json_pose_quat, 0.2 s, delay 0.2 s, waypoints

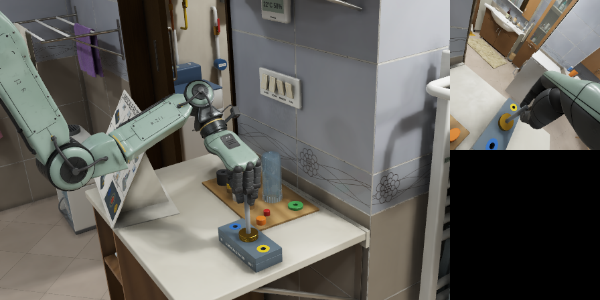R 563 -92 153, 1 -9 -100, 13 -99 9, 0, tips 12 42 148, 22 67 150, 8 54 75, -13 52 67. Base. Camera 6 -1056 753, 43 81 -39, 87 -49 -7
{"arm": {"position": [0.563, -0.092, 0.153], "rotation": [0.046, 0.997, 0.063, 0.003], "gripper": 0.000, "thumb": [0.012, 0.042, 0.148], "index": [0.022, 0.067, 0.150], "middle": [0.008, 0.054, 0.075], "ring": [-0.013, 0.052, 0.067]}, "base": [0.000, 0.000, 0.000]}

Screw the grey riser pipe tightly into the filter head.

{"arm": {"position": [0.564, -0.091, 0.153], "rotation": [0.045, 0.997, 0.067, 0.001], "gripper": 0.004, "thumb": [0.014, 0.037, 0.148], "index": [0.022, 0.071, 0.150], "ring": [-0.013, 0.051, 0.067]}, "base": [0.001, 0.000, 0.000]}
